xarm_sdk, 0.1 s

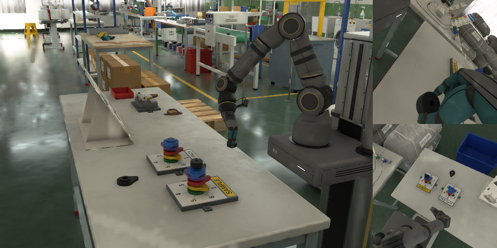R 323 -105 64, 0 0 -100, 32 95 0, 18, tips 13 17 104, 12 58 105, 5 37 54. Base. Camera 942 1053 585, -34 -88 -32, -93 36 0
arm.set_servo_cartesian([323.3, -105.0, 64.1, -179.9, 0.2, 161.1])
arm.set_gripper_position(192)
arm.move_thumb(12.8, 16.7, 104.3)
arm.move_index(12.4, 58.1, 105.3)
arm.move_middle(5.4, 36.7, 54.4)
base.move(0.0, 0.0, 0.0)

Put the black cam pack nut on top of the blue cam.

arm.set_servo_cartesian([376.7, -112.3, 106.5, -179.9, 0.2, 164.2])
arm.set_gripper_position(36)
arm.move_thumb(12.8, 24.7, 102.7)
arm.move_index(13.4, 49.9, 103.7)
arm.move_middle(5.4, 37.8, 52.7)
base.move(0.0, 0.1, 0.0)
